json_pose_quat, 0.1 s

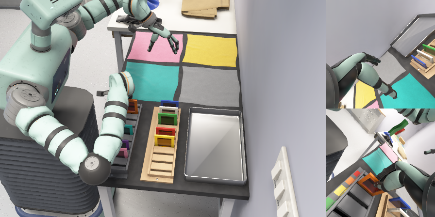R 383 -9 99, -1 7 -100, 1 100 7, 0, tips 13 32 104, 18 45 105, 3 45 105. L 500 137 233, 0 0 -100, -100 0 0, 81, tips 13 10 103, 18 -89 104, 3 -90 105. Base. Camera 628 -935 973, -8 71 -70, 99 11 0
{"right": {"position": [0.383, -0.009, 0.099], "rotation": [0.003, -0.003, -0.999, -0.034], "gripper": 0.000, "thumb": [0.013, 0.032, 0.104], "index": [0.018, 0.045, 0.105], "middle": [0.003, 0.045, 0.105]}, "left": {"position": [0.500, 0.137, 0.233], "rotation": [0.001, 0.707, -0.707, -0.001], "gripper": 0.081, "thumb": [0.013, 0.010, 0.103], "index": [0.018, -0.089, 0.104], "middle": [0.003, -0.090, 0.105]}, "base": [0.000, 0.000, 0.000]}

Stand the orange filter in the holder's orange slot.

{"right": {"position": [0.382, -0.009, 0.093], "thumb": [0.017, 0.062, 0.088], "index": [0.016, 0.026, 0.095], "middle": [0.004, 0.034, 0.099]}, "left": {"position": [0.500, 0.137, 0.232], "rotation": [0.000, 0.708, -0.707, -0.001]}}
